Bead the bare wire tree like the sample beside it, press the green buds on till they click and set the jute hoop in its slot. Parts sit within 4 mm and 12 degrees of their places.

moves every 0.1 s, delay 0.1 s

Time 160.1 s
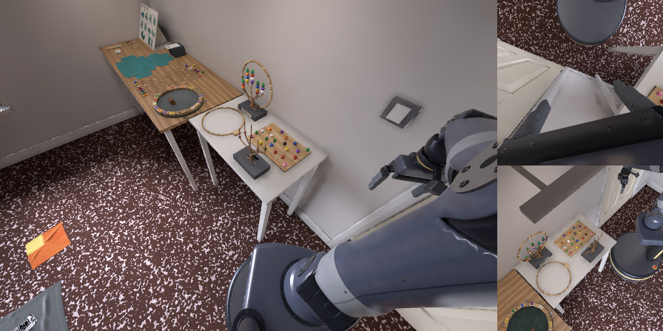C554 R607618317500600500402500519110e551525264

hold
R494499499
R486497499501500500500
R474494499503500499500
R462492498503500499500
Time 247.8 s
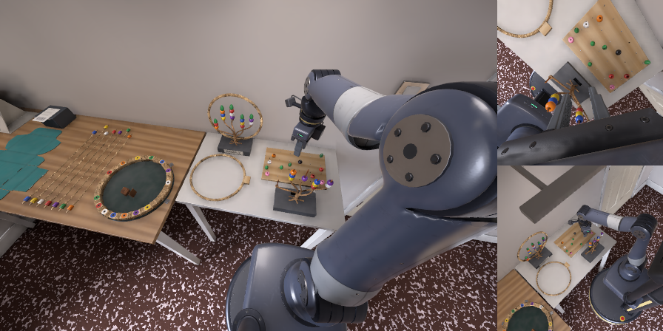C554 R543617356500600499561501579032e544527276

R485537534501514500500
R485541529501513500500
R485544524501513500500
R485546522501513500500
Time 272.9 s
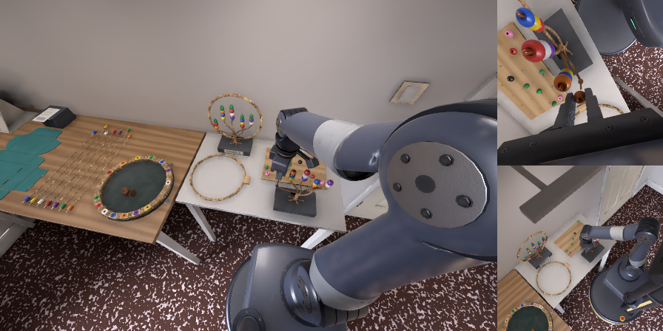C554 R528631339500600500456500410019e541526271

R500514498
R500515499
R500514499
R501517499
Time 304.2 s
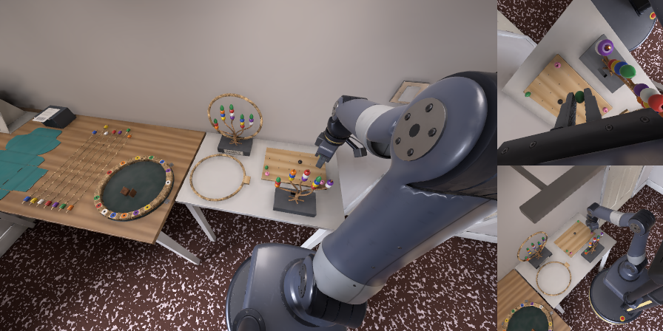C554 R566628348500600501441500420016e549528281

R509473459499487500500
R504483466500490500500
R501491475500493500500
R500497487
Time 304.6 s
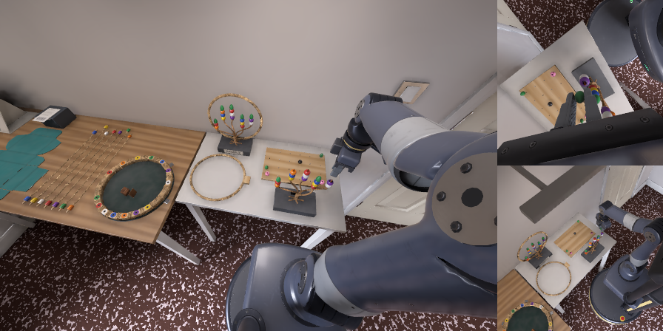C554 R569619333500600501455501411016e545525262

R500499496499499500500
hold
hold
hold
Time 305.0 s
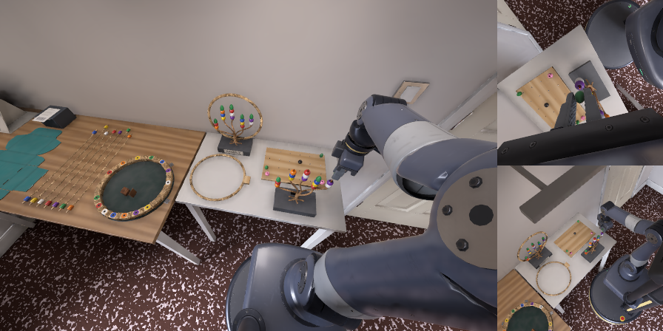C554 R569618331500600500457500410016e545525259

hold
R500507500
R500514501
R500515500
R500513500
R500511500
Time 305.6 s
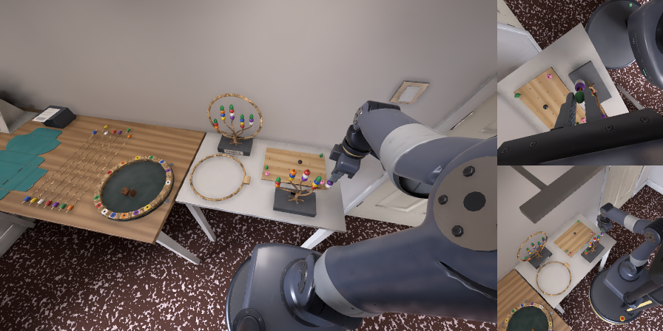C554 R569623331500600500457499410016e545525261

R500510499
R500509499
R500508500
hold
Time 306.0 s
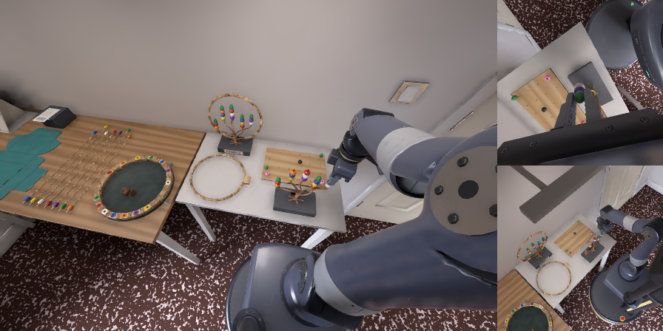C554 R569627331500600500457500410016e546525263

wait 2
R500503500
R500501500
R500499500
R500497500
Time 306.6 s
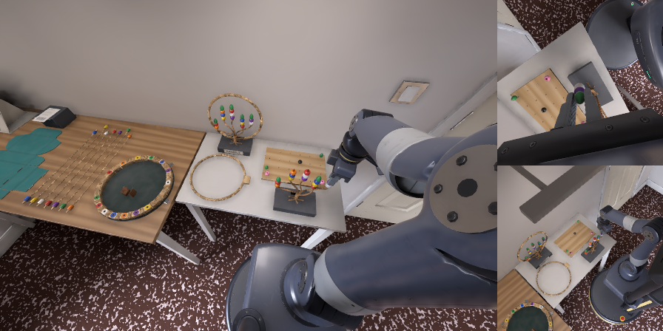C554 R569627331500600500457500410016e546525264

hold
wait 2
R501497500500500500516
hold
hold
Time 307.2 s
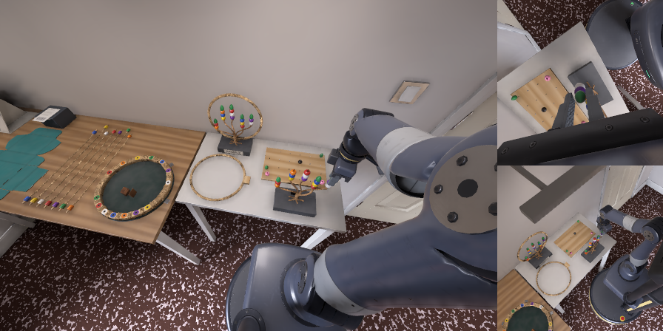C554 R569626331500600500457500410026e546525263

hold
R500495500
R500484500
R497479506500497500500
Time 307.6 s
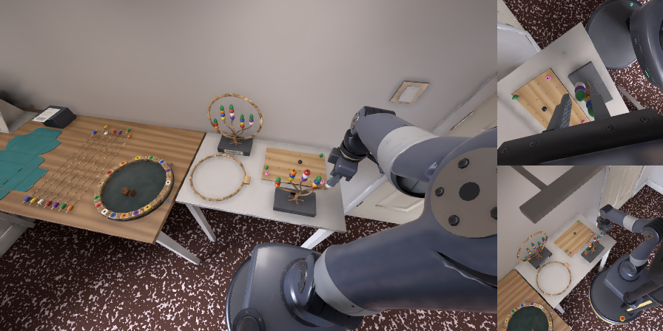C554 R569624331500600500457500410032e546525263

R491481517500491500500
R483492530500484500500
R477508539500479500500
R474520542500476500500
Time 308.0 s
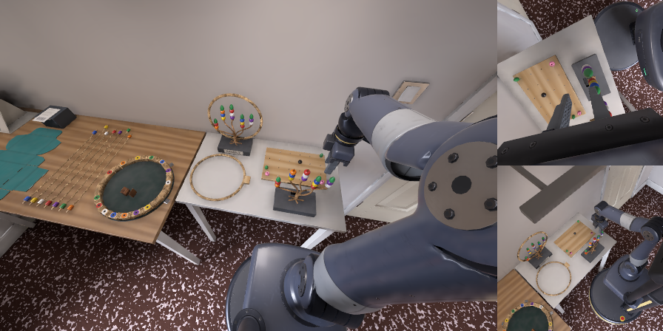C554 R564619340500600500473500404032e546525265

R472525540501474500500
R469529536501474501500
R468532532500475501500
R468535528500475501500
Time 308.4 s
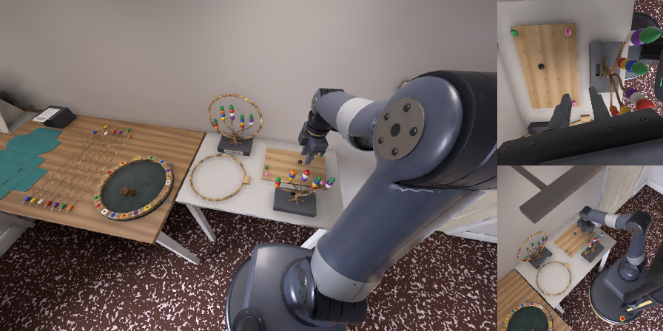C554 R551630357500600499511499401032e546529283

R467537524501475501500
R467539522501475500500
R468539521501476500500
R468539521501476501500
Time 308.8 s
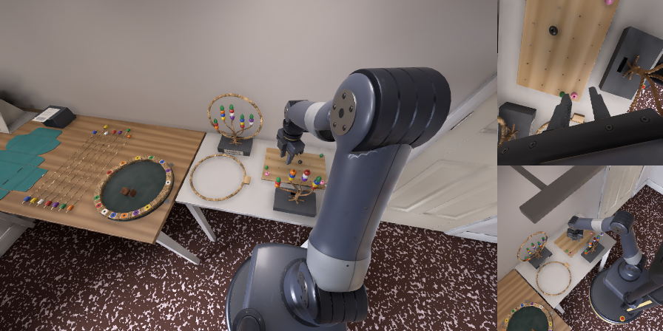C554 R536646368501600499547499412032e542536301

R469537520501477501500
R474531516501481501500
R481523511501486500500
R489513506500491500500
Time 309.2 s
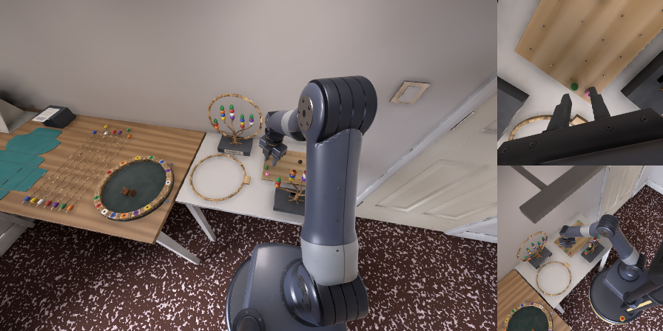C554 R524661376500600500572500431032e535546315

R495504503
R500500500
hold
R501499499
